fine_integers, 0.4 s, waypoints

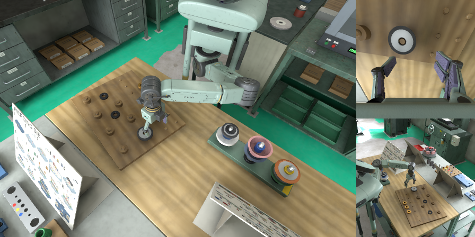R 658 -95 100, -1 0 -100, -95 31 1, 91. Base. Camera 1059 138 835, -54 -17 -82, -37 93 5
65761,-9502,10000,18464,-25330,-117,9084,0,0,0

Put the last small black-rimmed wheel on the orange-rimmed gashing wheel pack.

68121,-14070,7915,18478,-25366,28,9086,-13,-6,0
